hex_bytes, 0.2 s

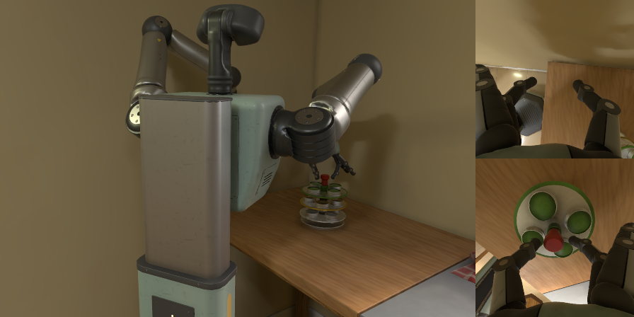R 341 390 1456, 0 100 0, 98 0 18, 46, tips 0 -33 145, 23 101 131, 0 31 146, -23 103 129. L -109 283 1523, -29 87 40, 81 0 59, 59, tips 0 40 145, 23 -101 131, 0 -38 147, -23 -102 129. Base. Camera 582, 0 22 98, 100 -1 0

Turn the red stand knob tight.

7F68037FD81D7FD7FCBAE80085F7FF8008008008007AF7F680080080080080080080080080086C800800800800800800800800800800800800800800800
